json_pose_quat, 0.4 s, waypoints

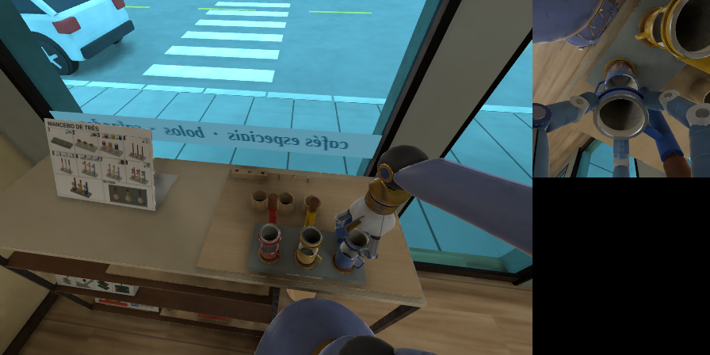R 331 -29 194, 6 -1 -100, 99 14 6, 54, tips 0 -35 146, 30 17 146, -31 18 146. Base. Camera 20 161 698, 69 9 -72, 12 -99 0
{"arm": {"position": [0.331, -0.029, 0.194], "rotation": [0.025, 0.656, 0.754, 0.017], "gripper": 0.054, "thumb": [0.000, -0.035, 0.146], "index": [0.030, 0.017, 0.146], "middle": [-0.031, 0.018, 0.146]}, "base": [0.000, 0.000, 0.000]}

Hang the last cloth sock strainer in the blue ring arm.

{"arm": {"position": [0.331, -0.029, 0.244], "gripper": 0.067, "thumb": [0.000, -0.042, 0.146], "index": [0.037, 0.021, 0.146], "middle": [-0.036, 0.021, 0.146]}}
